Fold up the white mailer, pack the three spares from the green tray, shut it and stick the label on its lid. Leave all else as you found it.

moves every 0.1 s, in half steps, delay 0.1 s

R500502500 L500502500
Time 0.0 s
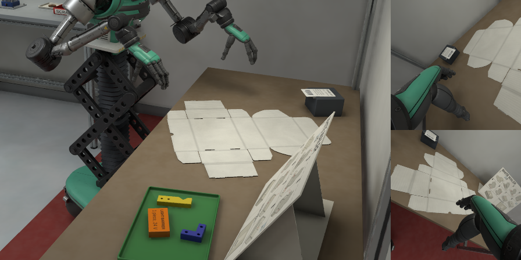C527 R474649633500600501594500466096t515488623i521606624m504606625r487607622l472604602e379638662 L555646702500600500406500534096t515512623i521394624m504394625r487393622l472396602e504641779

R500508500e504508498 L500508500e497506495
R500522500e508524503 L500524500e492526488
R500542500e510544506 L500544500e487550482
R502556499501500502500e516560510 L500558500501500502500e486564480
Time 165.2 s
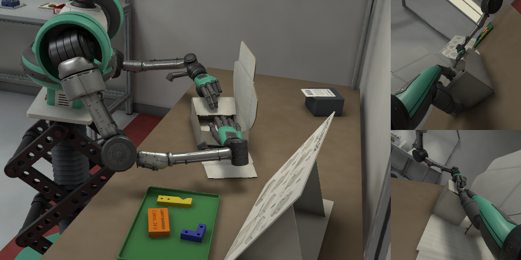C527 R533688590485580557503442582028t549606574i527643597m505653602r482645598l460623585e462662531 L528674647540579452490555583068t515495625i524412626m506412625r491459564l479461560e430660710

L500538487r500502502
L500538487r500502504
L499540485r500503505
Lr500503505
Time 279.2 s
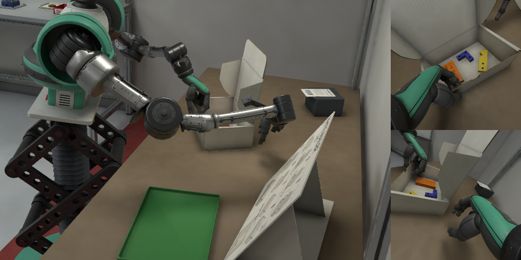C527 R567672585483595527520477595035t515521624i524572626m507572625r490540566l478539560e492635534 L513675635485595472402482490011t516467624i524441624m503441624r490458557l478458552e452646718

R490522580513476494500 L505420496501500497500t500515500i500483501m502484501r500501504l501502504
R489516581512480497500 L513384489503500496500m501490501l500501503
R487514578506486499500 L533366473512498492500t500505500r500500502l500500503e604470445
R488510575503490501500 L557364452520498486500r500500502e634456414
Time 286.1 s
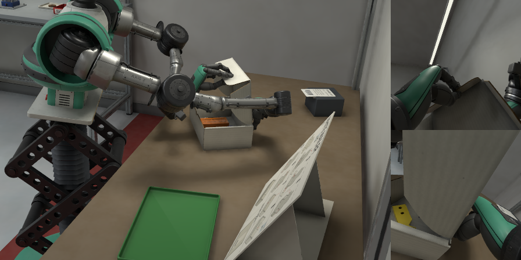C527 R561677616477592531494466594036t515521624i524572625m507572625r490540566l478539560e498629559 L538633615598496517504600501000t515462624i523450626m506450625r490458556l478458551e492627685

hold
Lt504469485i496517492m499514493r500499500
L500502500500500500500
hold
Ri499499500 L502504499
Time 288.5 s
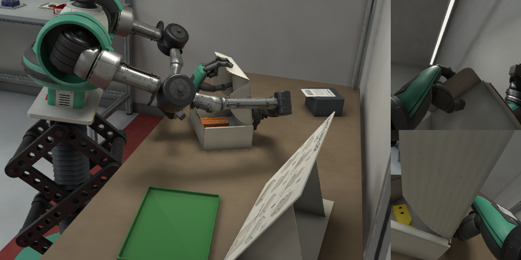C527 R561677616477592531493466594036t515521624i523572625m507572625r490540566l478539560e498629559 L538632615599495516505600501051t515486624i524419625m506420625r490460566l479460559e492627685

L490500498500498513500i500505501l500501501e491512513
L476488496497498526500e483524520
L456466492492498537500e477534522
L454440489489498554500i500500499e475540512
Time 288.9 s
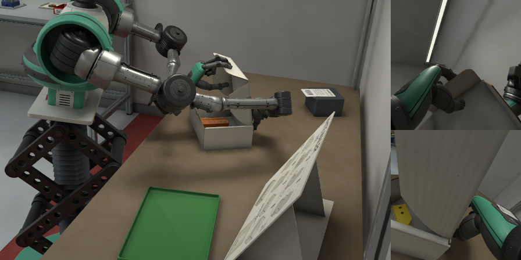C527 R561677616477592531493466594036t515521624i523572625m507572625r490540566l478539560e498629559 L535631614598508518492600500049t515486624i524424626m506421625r490460566l479461560e490629687

L476424492486498571500i500498499e472554493
L505418497485498583500i500497499e483550461
L529420504483498588500i500497500
L544430508483498584500
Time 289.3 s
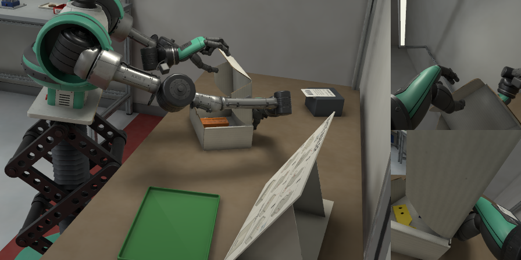C527 R561677616477592531493466594036t515521624i523572625m507572625r490540566l478539560e498629559 L531618613581556516444583491050t515486624i524422625m506421625r490460566l479461560e485639686

L554444507485500574500e514506387
L562458508488500566500e485532336
L575482512490500561500e480518336
L590504516491498555500e504470394
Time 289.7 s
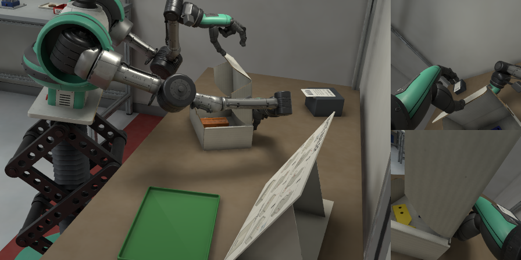C527 R561677616477592531493467594036t515521624i523572625m507572625r490540566l478539560e498629559 L541608615543590508411543485050t515486624i524421625m506421625r490460566l479461560e487642663

L586512516494498543500e524448457
L564510513495498527500e527450491
L535506507497498512500e518468505
hold
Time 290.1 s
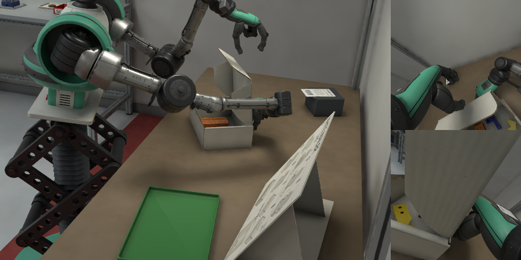C527 R561677616477592531493466594036t515521624i523572626m507572625r490540566l478539560e498629559 L555610618516599504403517484050t515486624i524421625m506421625r490460566l479461560e489636650

hold
hold
hold
L496514500496500495500e498512514
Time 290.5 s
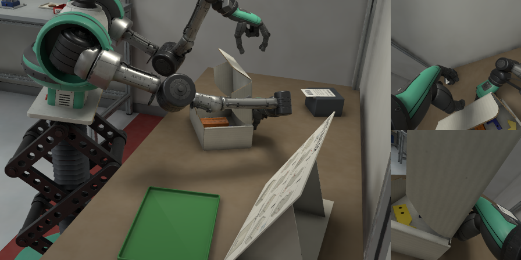C527 R561677616477592531493466594036t515521624i523572626m507572625r490540566l478539560e498629559 L555610618516599504403516483050t515486624i524421625m506421625r490460566l479461560e489634651

L487526502490502489500e491530536
L477546502484504481500e477556558
L468556502478504477500e464566573
L454560498477504485500e463560574
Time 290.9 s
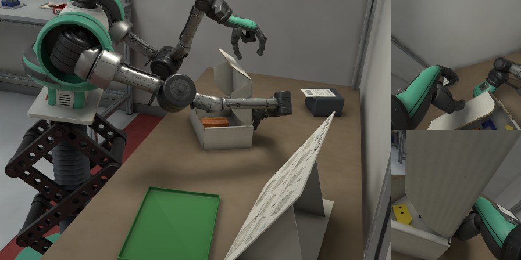C527 R561677616477592531493466594036t515521624i523572626m507572625r490540566l478539560e498629559 L553616618525597496405524483050t515486624i524421625m506421625r490460566l479461560e487640657

L446554495478504495500e470540566
L445552491482504509500e482520555
L447554492489502519500e492506546
L452554492494500525500e500492536
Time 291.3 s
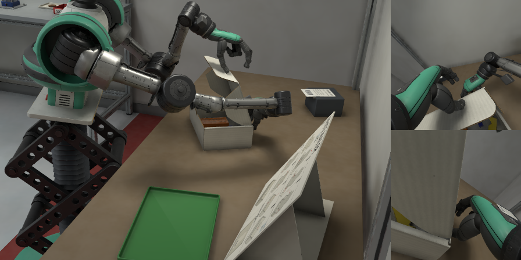C527 R561677616477592531493466594036t515521624i523572626m507572625r490540566l478539560e498629559 L543626616527595482405524482050t515485624i524421625m506421625r490460566l479461560e481650671

L456560492500500527500e499496521
L460566491507500523500t499505501e494506505
L462570490514498515500t499506501e488514499
L464568491522496496500e483514511
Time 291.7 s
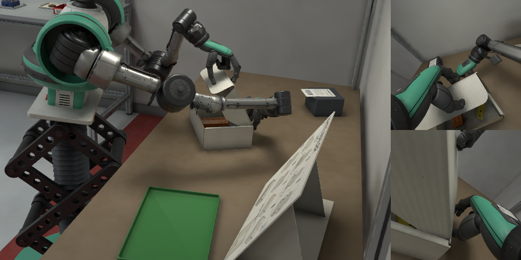C527 R561677616477592531493466594036t515521624i523572626m507572625r490540566l478539560e498629559 L533637614512598483402509481051t515486624i524420626m506420625r490460566l479461560e479650676

L466566490528496475500e483512524
L474552493527498469500i500501500
Ri501499500 L483538497519498475500t500489499i499504500m500503500r500500499l500499499
L495518498511500486500r500500497l500499498
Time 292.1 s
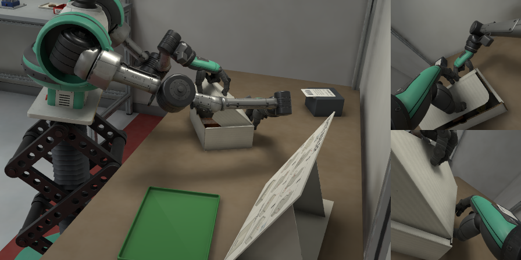C527 R561677616477592531493466594036t515521624i523572625m507572625r490540566l478539560e498629559 L527648613526597500405525482056t516491625i524421626m506420625r490460566l479461560e476653680

L500510500l501500498
R500502500 Lr500500497l501500498
Ll500500498
Lt499492499r500499498
L503508501502498495500l500499498
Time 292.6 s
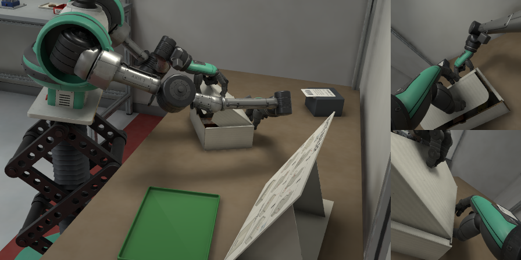C527 R561677616477592531494466594035t515521624i524572626m507572625r490540566l478539560e498629559 L527649613530595503406530483051t516488624i523422626m506421625r490460563l479461557e475653681

L500518500506498486500t499493500r500499498l500499498
L496532500510498475500t499495500i500502500r500499497l500499498
L494548501513498467500t499496500i501500500m501500500r499500498
L493552499t499497500m500499500r499500500
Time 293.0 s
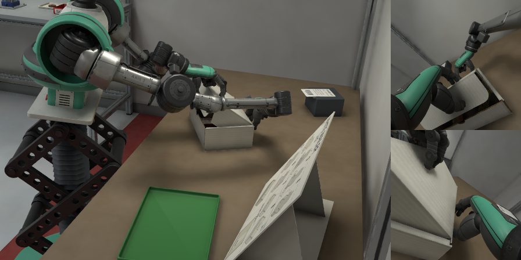C527 R561677616477592531494466594035t515521624i524572626m507572625r490540566l478539560e498629559 L526652613538592506409538483050t515488624i523423626m506422625r490459560l478459555e474654682

R500502500500498500500 L493546499502500504500t499498500r500501502l501501501
L494530501496500529500m500499500l501501502e497506490
Ri501499499 L494516501493498546500t499495500m500501500r500500502e505502478
L493508499490498552500t500494500i499502500m500502500r500499500
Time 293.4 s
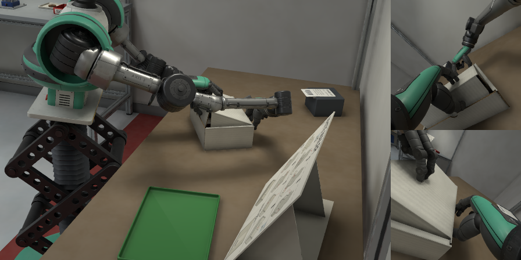C527 R561677616477592531493466594035t515521624i524572626m507572625r490540566l478539560e498629559 L524660612539592508410540483052t514488624i524421626m506421625r490459561l479460555e471656684

L492508497489498554500t501496500m500502500l500500499e515494471
Ri500501500 L495514498491500549500t501501500i499499500m500501500r500500502l500500502e536470496
Ri499501501 L497516499492500539500r500500503e545456514
L498514501495498522500i500498500m500499500r500500502l500500502e529470513
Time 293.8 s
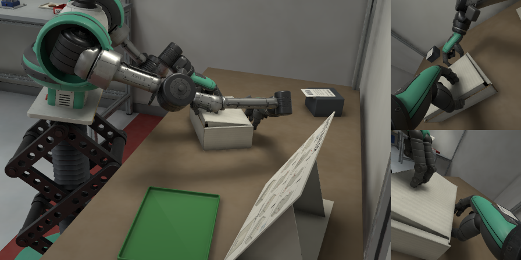C527 R561677616477592531493466594035t515521624i524571625m507572625r490540566l478539560e498628559 L522662612505600502402505481047t515483624i523422626m506421625r490459562l479460556e474654680

Lr500500502l500500502
L498502501
hold
L500504500i500501500r500501501
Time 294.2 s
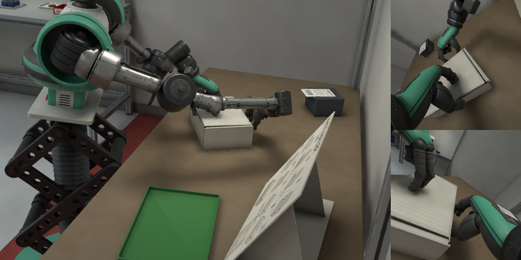C527 R561677616477592531493466594036t515521624i523572626m507572625r490540566l478539560e498629559 L521663612495600500402495481050t515486624i523420626m506421625r490459565l478460559e478651682

L499508498499500503500
L499510498498500505500r500501501
L499510498496502506500
L500508500
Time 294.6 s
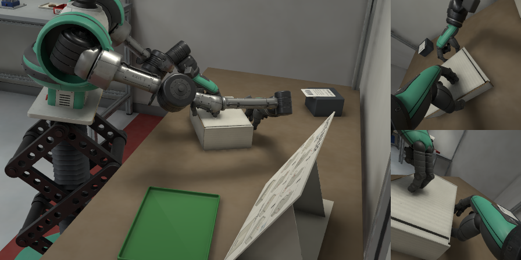C527 R561677616477592531493466594036t515521624i523572626m507572625r490540566l478539560e498629559 L521664612494600499402494481051t515486624i523420626m506421625r490460566l478460559e477651682

L500506500499500503500
Li501501500
hold
hold
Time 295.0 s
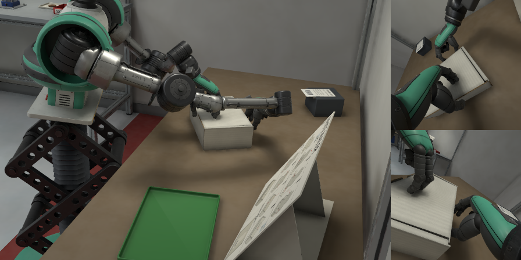C527 R561677616477592531493466594036t515521624i523572626m507572625r490540566l478539560e498629559 L521664612492600498402491481050t515486624i523420626m506421625r490460566l478460559e477651682

R501498497 L498486501t500496500i500504500m500504500e517482503
R504494494501500497500 L500464500t500495500i500505500m500505500e542446517
R506488490502500495500 L503432505501500497500t500495500i500506500m500505500e565402533
R507482488501502493500 L511414517500500496500t500496500i500506500m500505500e567376545
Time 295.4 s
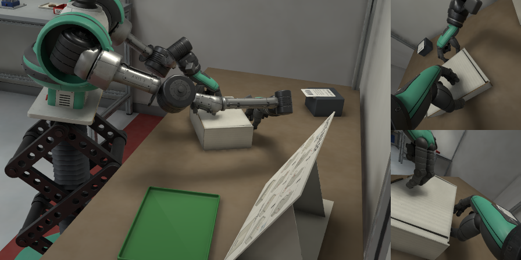C527 R561676615478592531493466594036t515521624i523572626m507572625r490540566l478539560e498629558 L521660612492600498402492482043t515482625i524424626m506425625r490460566l478460559e480648683

R507472483500502491500 L529422550502500486500t500496500m500504500e542372573
R507464479498504492500 L551444582505500478500t499500500i500501500m500500501e507394597
R504450476496504493500 L570464611505500469500t500492498i499505499m500504499r500500499l501500499e469430609
R498444474496506495500 L580478623505500464500t500498500i500501500m500501500r499500500l501501500e444462608
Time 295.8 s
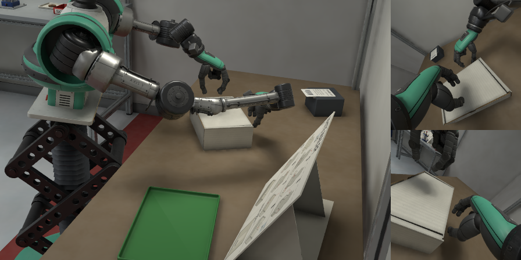C527 R563669612484594531492467594036t515521624i523572626m507572625r490540566l478539560e497631552 L528646623504600501402504482036t515479625i524429626m506428626r490460566l478460559e488625697

R496440473494506496500 L586488627506502462500t500494499i500503499m500503499e430484599
R492444470491508495500 L594496623508502463500t500502501i500498501m500500501e429496582
R485452469487510495500 L606504613507502463500i500498500e439500561
R476462469484514494500 L618510600507504463500m500499500r501500500e453500541
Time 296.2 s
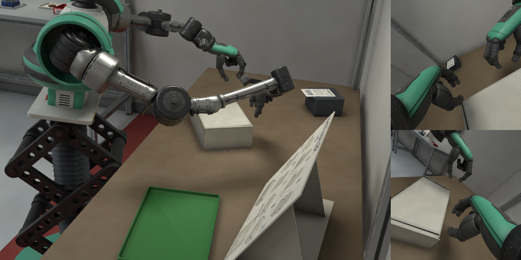C527 R562657606489596527496473596036t515521624i523572626m507572625r490540566l478539560e496632544 L547643647528596505406529483030t515475624i524431625m506430625r490460566l479461559e476620716

R465478468479518494500 L626522585506506466500t500501500e474506519
R458484469476520492500 L634528575505506469500e494512501
R456494470477518494500 L637534567503506470500e509518487
R461496475479516494500 L635534563505508469500e521522474
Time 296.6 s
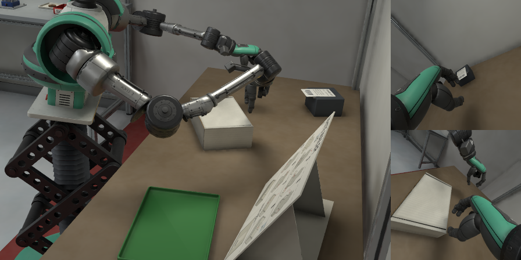C527 R556652599496599513507487599036t515521624i523572626m507572625r490540566l478539560e491634532 L574646664548587507414549488033t515477624i524429625m506429625r491460566l479461559e470621721

R471496481483512497500 L626534558504508471500e526524467
R478498486488510497500 L614530551503506474500e532524460
R484500490490506498500 L585524537501504479500e528520462
R487500491493506499500 L553516523502502486500
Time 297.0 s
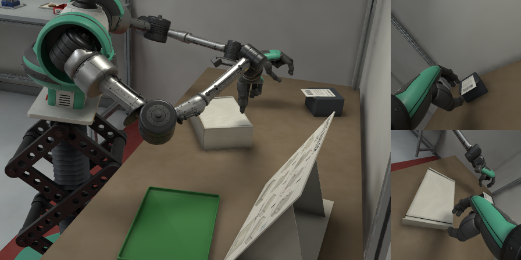C527 R550651595500600503516497599036t515521624i523572626m507572625r490540566l478539560e487635525 L599652675563577506423563493033t515477624i524429625m506429625r491460566l479461559e475625715

L524508508
L507506501
hold
hold
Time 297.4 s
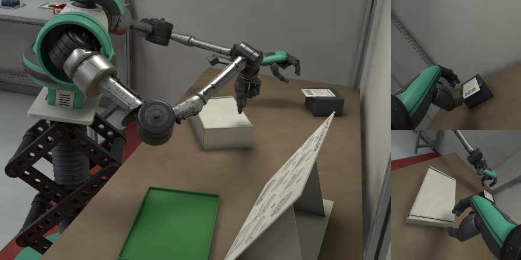C527 R549651594500600500517500598036t515521624i523572626m507572625r490540566l478539560e487635523 L604653677566575506426567493033t515477624i524429625m506429625r491460566l479461559e478627711

hold
hold
L501502497
hold
hold
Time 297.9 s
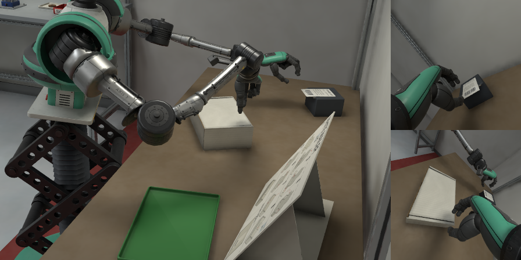C527 R549651594500600500517500599036t515521624i523572626m507572625r490540566l478539560e487635523 L604653677566574506426567493033t515477624i524429625m506429625r491460566l479461559e478627711

L500500500
hold
hold
L502516499501500493500
L505532497501500484500
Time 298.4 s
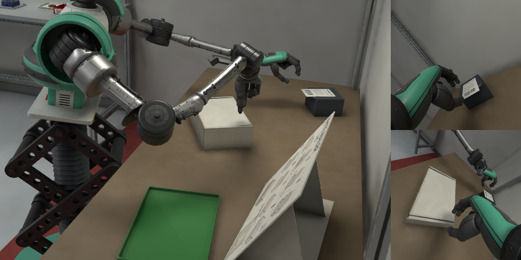C527 R549651594500600500517500599036t515521624i523572626m507572625r490540566l478539560e487635523 L604653676566574506426567493033t515477624i524429625m506429625r491460566l479461559e478627711

L508556498503500474500
L513568498503500465500e495560458
L520572499504500462500
L535558499503500465500
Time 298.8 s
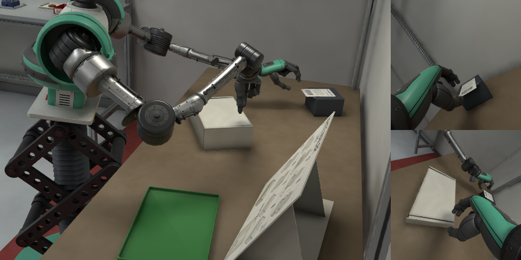C527 R549651594500600500517500599036t515521624i523572626m507572625r490540566l478539560e487635523 L606661677577563508437578494033t515477624i524429625m506429625r491460566l479461559e477637705

L542540500504500476500
L543520501502500486500
L538504504
L531500505
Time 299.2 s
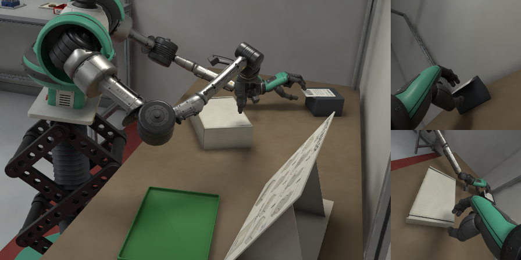C527 R549651594500600500517500599036t515521624i523572626m507572625r490540566l478539560e487635523 L614668677588548508453588495033t515477624i524429625m506429625r491460566l479461559e483640690

L520500504502500499500
L510502502
hold
hold
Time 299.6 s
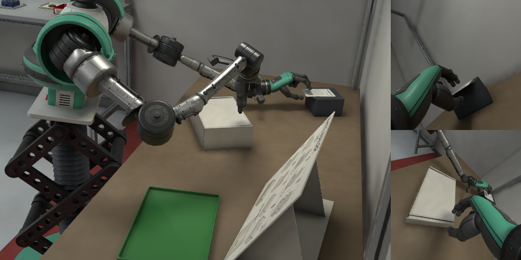C527 R549651594500600500517500599036t515521624i523572626m507572625r490540566l478539560e487635523 L618668677588547508454588496033t515477624i524429625m506429625r491460566l479461559e488637683

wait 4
L501502502
hold
hold
hold
Lt500495500i500504500m500504500
hold
Lt500495500i500504500m500504500
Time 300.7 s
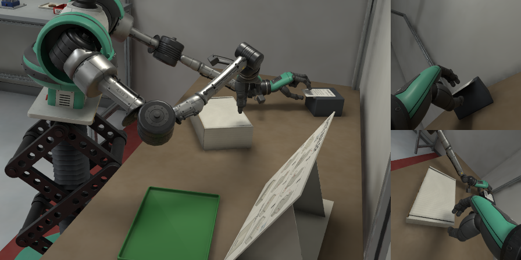C527 R549651594500600500517500599036t515521624i523572626m507572625r490540566l478539560e487635523 L619668677588547508454588496031t515476624i524430625m506430625r491460566l479461559e488637683

Lt500496500i500504500m500504500
Lt500496500i500504500m500504500
Lt500496500i500504500m500504500
Lt500496500i500504500m500505500
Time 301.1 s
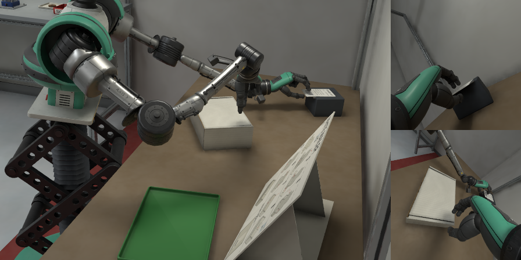C527 R549651594500600500517500599036t515521624i523572626m507572625r490540566l478539560e487635523 L619668677588547508454588496020t515470624i524435625m506436625r491460566l479461559e488637683

Lt500496500i500504500m500504500
Lt500496500i500505500m500505500
Lt500496500i500505500m500505500
Lt500496500i500505500m500505500
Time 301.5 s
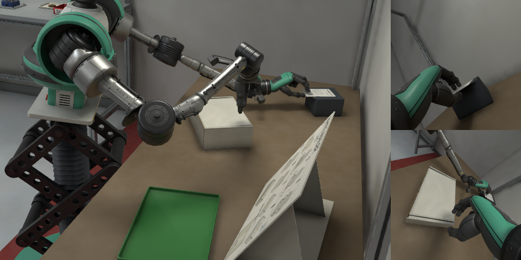C527 R549651594500600500517500599036t515521624i523572626m507572625r490540566l478539560e487635523 L619668677588547508454588496010t515465624i524440625m506441625r491460566l479461559e488637683

Lt500496500i500505500m500505500
Lt499496500i500505500m500505500
Li500505500
Lt500495498i499501499m500501499
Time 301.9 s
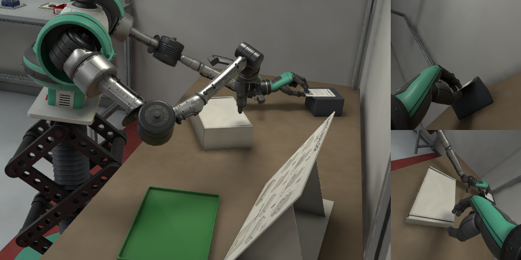C527 R549651594500600500517500599036t515521624i523572626m507572625r490540566l478539560e487635523 L618668677588547508454588496001t515462625i524446626m506446626r491460566l479461559e488637683

Lt501490496i499502498m500503497r500499498l500499498
Lt501487495i498504497m499504497r500500497l500500497
Lt501490496m499505497
Lt501491497m499506497r499500497l501500497
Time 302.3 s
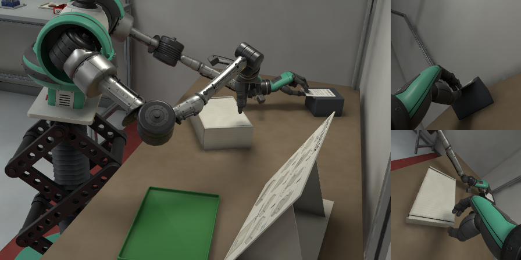C527 R549651594500600500517500599036t515521624i523572626m507572625r490540566l478539560e487635523 L619668677588546508454589496000t515460624i524446625m507446625r491460564l479461558e488637683

Lr499500497
L500500500r500500497l501499498
L500494500r500500497l500500498
L500482500t501492497l500500498
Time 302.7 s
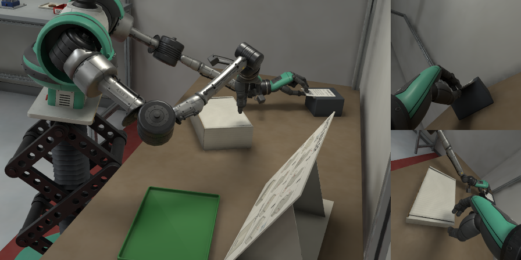C527 R549651594500600500517500599036t515521624i523572626m507572625r490540566l478539560e487635523 L619668677588546508454589496000t515459624i523446625m506446625r490460561l479461555e488637683

L499472498r500499497l500500498
L495458498
L489444496
L484430499r500499499l500499499
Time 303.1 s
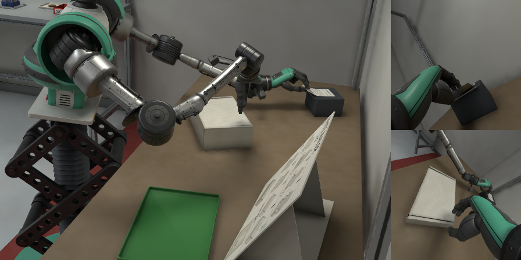C527 R549651594500600500517500599036t515521624i523572626m507572625r490540566l478539560e487635523 L618663677588547508453588496000t515458623i523447625m506447624r490460558l479460552e486637688

L479424494
L467424487
L451434473t501493498r499499499l500499499e467494556
L430454456e463498556
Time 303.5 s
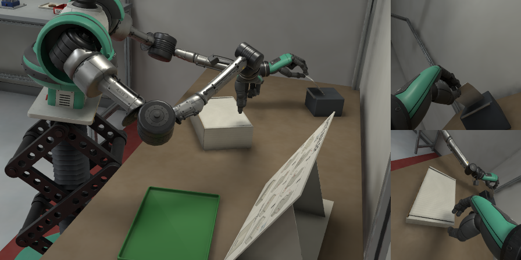C527 R549651594500600500517500599036t515521624i523572626m507572625r490540566l478539560e487635523 L614647676588547509453588496000t515458623i523447625m506447624r490459557l479459551e480638699

L410478439e458506547
L398496427e458518536
L394502425e460518526
L393504423499498498500e466520517
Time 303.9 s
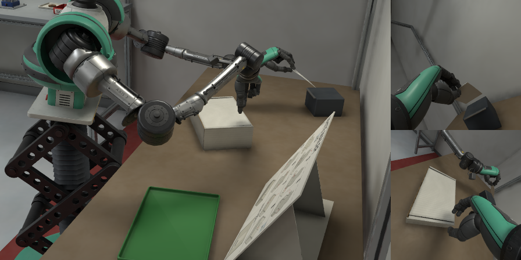C527 R549651594500600500517500599036t515521624i523572626m507572625r490540566l478539560e487635523 L597641666588547509453588496000t515459623i523447625m506447624r490458556l478459551e472639708

L393504423e471520510
L393504423e477522502
L394504425e479524494
L393502423e482528486
